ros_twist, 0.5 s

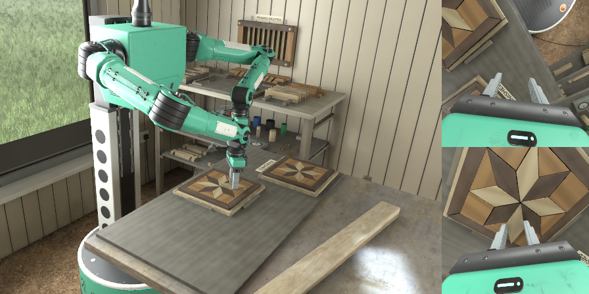R 499 25 779, 0 0 -100, -71 70 0, 37. L 375 246 852, 0 0 -100, -71 71 0, 60. Base. Camera 1193 -1166 1511, -50 78 -39, 83 56 5

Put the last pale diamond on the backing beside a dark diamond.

right_twist: {linear: {x: 0.000, y: 0.001, z: -0.012}, angular: {x: 0.00, y: 0.00, z: 0.00}}
right_gripper: {position: 0.052}
left_twist: {linear: {x: 0.000, y: 0.000, z: 0.000}, angular: {x: 0.00, y: 0.00, z: 0.00}}
left_gripper: {position: 0.060}
cmd_vel: {linear: {x: 0.000, y: 0.000}, angular: {z: 0.000}}
